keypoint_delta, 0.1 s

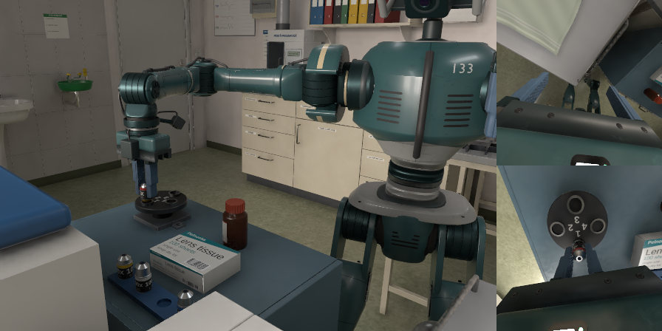R -212 303 804, -1 100 -1, 83 0 -56, 23. L 341 97 449, 0 100 0, -92 0 38, 110. Base. Camera 381, 0 30 96, 100 0 0

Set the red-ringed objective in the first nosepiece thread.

R500503500504500497496500503 L500500500 B500500500
